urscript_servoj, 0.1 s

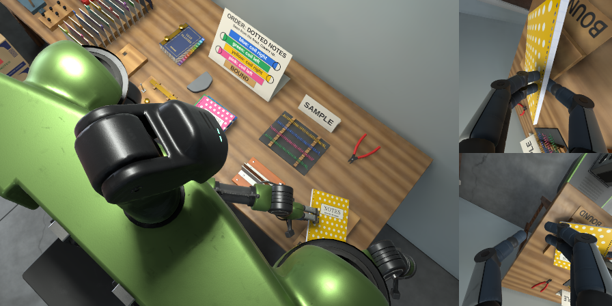R joints 31 -17 112 -18 -59 -152, 353 -421 155, 0 0 -100, -57 82 0, 29, tips 0 -24 145, 12 23 147, -12 23 147. L joints -54 -1 80 0 -67 -2, 364 -182 84, 44 -66 -61, -34 51 -79, 3, tips 0 19 144, 12 -1 144, -12 -2 144. Torso joints 832. Base. Camera 14 -131 1336, 26 23 -94, 65 -76 -1
servoj([0.5477, -0.2990, 1.9623, -0.3095, -1.0260, -2.6488]) # right
rq_move(196) # right
set_thumb([0.000, -0.024, 0.145]) # right
set_index([0.012, 0.023, 0.147]) # right
set_middle([-0.012, 0.023, 0.147]) # right
servoj([-0.9510, -0.0208, 1.4015, 0.0035, -1.1666, -0.0296]) # left
rq_move(249) # left
set_thumb([0.000, 0.019, 0.144]) # left
set_index([0.012, -0.001, 0.144]) # left
set_middle([-0.012, -0.002, 0.144]) # left
set_torso([0.832])
set_base([0.000, 0.000, 0.0000])

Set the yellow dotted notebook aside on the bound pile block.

set_thumb([0.000, -0.023, 0.145]) # right
servoj([-0.9496, -0.0218, 1.3145, 0.0046, -1.0800, -0.0317]) # left
rq_move(255) # left
set_thumb([0.000, 0.005, 0.139]) # left
set_index([0.012, 0.008, 0.139]) # left
set_middle([-0.012, 0.009, 0.139]) # left
